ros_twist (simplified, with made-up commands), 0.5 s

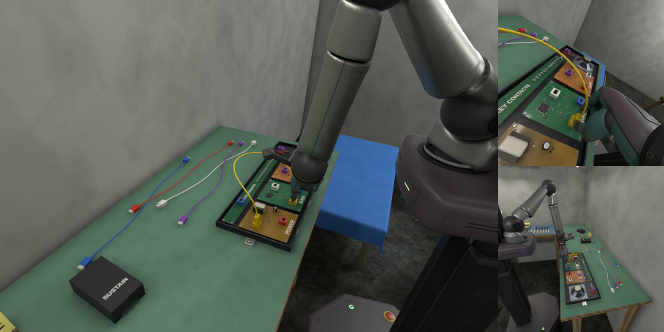R 380 -49 45, 15 -11 -98, -19 -98 8, 2, tips 15 34 123, 16 58 126, 7 45 63, -10 43 56, -22 41 51. Base. Camera 363 635 557, 19 -82 -53, -97 -25 4

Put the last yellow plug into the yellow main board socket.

twist: {linear: {x: 0.000, y: 0.003, z: -0.002}, angular: {x: -0.03, y: 0.00, z: -0.19}}
gripper: {position: 0.000}
thumb: {thumb_x: 0.000, thumb_y: 0.000, thumb_z: 0.000}
index: {index_x: 0.000, index_y: 0.000, index_z: 0.000}
middle: {middle_x: 0.000, middle_y: 0.000, middle_z: 0.000}
ring: {ring_x: 0.000, ring_y: 0.000, ring_z: 0.000}
little: {little_x: 0.000, little_y: 0.000, little_z: 0.000}
cmd_vel: {linear: {x: 0.000, y: 0.000}, angular: {z: 0.000}}
